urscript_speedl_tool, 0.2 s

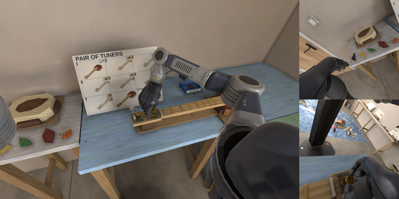R 12 473 422, -1 100 0, -49 -1 -87, 11, tips 17 28 106, 18 65 107, 6 43 74, -10 40 66, -21 39 59. L -537 303 42, 0 100 0, 53 0 -85, 96, tips 15 12 123, 21 -106 124, 4 -106 125, -13 -107 122, -28 -104 102. Base. Camera 1371, 0 69 73, 100 0 0

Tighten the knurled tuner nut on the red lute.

speedl(in_tool([0.001, -0.006, -0.002, 0.02, -0.03, 1.28]), a=5) # right
rq_move(255) # right
set_thumb([0.003, 0.008, -0.004]) # right
set_index([0.001, -0.003, -0.001]) # right
set_middle([0.000, 0.000, 0.000]) # right
set_ring([0.000, 0.000, -0.005]) # right
set_little([0.001, 0.000, -0.007]) # right
speedl(in_tool([0.000, 0.000, 0.000, 0.00, 0.00, 0.00]), a=5) # left
rq_move(0) # left
set_thumb([0.000, 0.000, 0.000]) # left
set_index([0.000, 0.000, 0.000]) # left
set_middle([0.000, 0.000, 0.000]) # left
set_ring([0.000, 0.000, 0.000]) # left
set_little([0.000, 0.000, 0.000]) # left
set_base([0.000, 0.000, 0.00])
